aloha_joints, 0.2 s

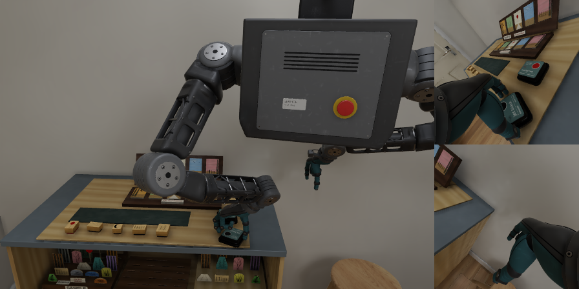R joints 49 42 -95 119 11 -64 75, 394 -60 123, -1 0 -100, 94 34 -1, 53, tips 15 0 124, 15 93 125, 6 44 74, -10 40 66. L joints -47 19 -38 121 -49 -95 124, 98 201 33, 0 2 -100, -23 -97 -2, 77, tips 15 -1 124, 24 -93 125, 6 -92 125, -10 -40 65. Torso joints 592. Base. Camera -770 50 652, 92 22 -33, 24 -97 2
[-0.818, 0.324, -0.663, 2.105, -0.854, -1.653, 2.167, 0.80, 0.015, -0.001, 0.124, 0.024, -0.093, 0.125, 0.006, -0.092, 0.125, -0.010, -0.040, 0.065, 0.860, 0.737, -1.659, 2.069, 0.198, -1.116, 1.313, 0.55, 0.015, 0.000, 0.124, 0.015, 0.093, 0.125, 0.006, 0.044, 0.074, -0.010, 0.040, 0.066, 0.592, 0.000, 0.000, 0.000]

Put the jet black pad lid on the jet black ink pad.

[-0.816, 0.306, -0.700, 2.086, -0.951, -1.696, 2.193, 0.79, 0.015, -0.001, 0.124, 0.024, -0.093, 0.125, 0.006, -0.093, 0.125, -0.010, -0.040, 0.066, 0.860, 0.737, -1.659, 2.069, 0.197, -1.116, 1.313, 0.56, 0.015, 0.000, 0.124, 0.015, 0.093, 0.125, 0.006, 0.044, 0.074, -0.010, 0.041, 0.066, 0.592, 0.000, 0.000, 0.000]
